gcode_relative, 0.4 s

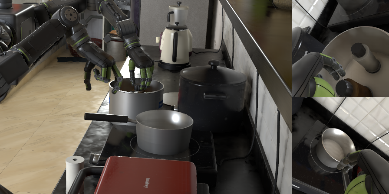R 396 -325 227, 0 0 -100, 98 -19 0, 63, tips 15 8 124, 23 86 126, 6 86 125, -10 40 66, -21 39 59. L 501 63 128, 1 1 -100, -64 77 0, 41, tips 15 -18 124, 24 -74 125, 7 -75 125, -10 -40 66, -22 -39 59. Base. Camera 514 -1697 635, 1 95 -30, 100 0 4

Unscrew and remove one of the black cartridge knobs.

T1 G91 G1 X0.0 Y0.0 Z0.0 A0.0 B0.0 C0.0 S63.7
T2 G91 G1 X-0.3 Y0.3 Z-0.5 A0.2 B0.4 C-29.8 S41.8
